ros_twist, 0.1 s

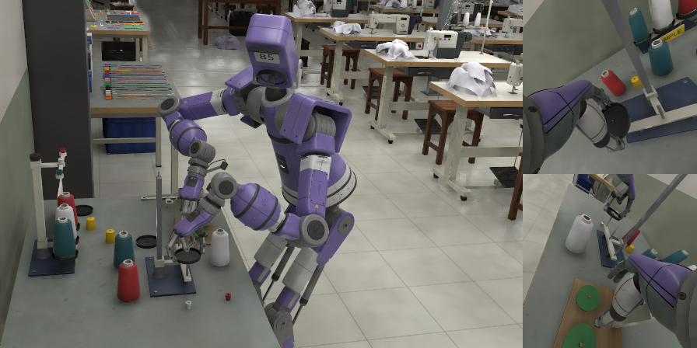R 341 -65 78, 0 1 -100, 75 66 0, 78, tips 15 0 125, 24 93 125, 6 93 126, -10 40 66. L 503 220 124, -2 2 -100, -100 7 2, 69, tips 15 -4 124, 23 -89 125, 7 -89 125, -10 -43 55. Base. Camera 1189 1596 985, -52 -77 -37, -84 53 6

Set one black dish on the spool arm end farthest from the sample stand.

right_twist: {linear: {x: 0.000, y: 0.000, z: 0.000}, angular: {x: 0.00, y: 0.00, z: 0.00}}
right_gripper: {position: 0.078}
right_thumb: {thumb_x: 0.000, thumb_y: 0.000, thumb_z: 0.000}
right_index: {index_x: 0.000, index_y: 0.000, index_z: 0.000}
right_middle: {middle_x: 0.000, middle_y: 0.000, middle_z: 0.000}
right_ring: {ring_x: 0.000, ring_y: 0.000, ring_z: 0.000}
left_twist: {linear: {x: 0.000, y: 0.002, z: -0.123}, angular: {x: 0.00, y: 0.00, z: 0.00}}
left_gripper: {position: 0.055}
left_thumb: {thumb_x: 0.000, thumb_y: 0.000, thumb_z: 0.000}
left_index: {index_x: 0.000, index_y: 0.000, index_z: 0.000}
left_middle: {middle_x: 0.000, middle_y: 0.000, middle_z: 0.000}
left_ring: {ring_x: 0.000, ring_y: 0.000, ring_z: 0.000}
cmd_vel: {linear: {x: 0.000, y: 0.000}, angular: {z: 0.00}}
